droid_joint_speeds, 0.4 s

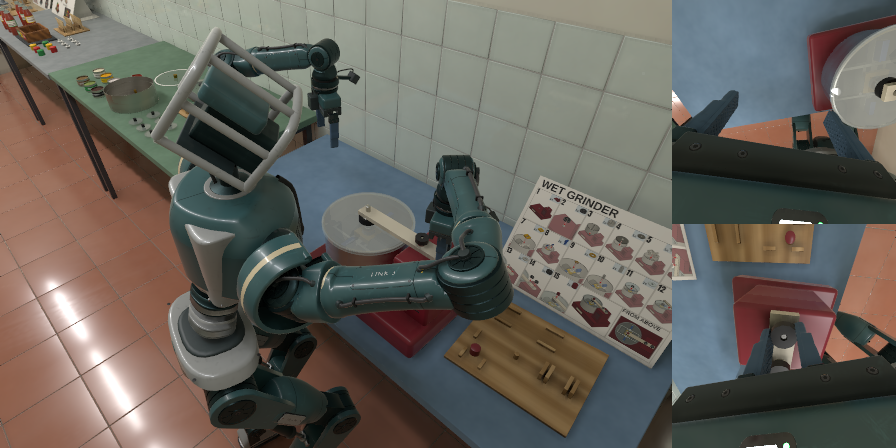R joints 128 47 -116 112 113 -84 114, 410 -201 260, 1 0 -100, -84 -55 -1, 29. L joints 134 57 -105 112 121 -103 45, 364 248 355, -1 1 -100, -18 -98 0, 110. Torso joints 327. Base. Camera -117 -727 952, 34 68 -65, 88 -48 -4

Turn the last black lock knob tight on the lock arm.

[0.00, 0.00, -0.01, 0.00, 0.00, 0.00, 0.11, 0.99, 0.00, 0.00, 0.00, 0.00, 0.00, 0.00, 0.00, 0.00, 0.000, 0.000, 0.000, 0.000]
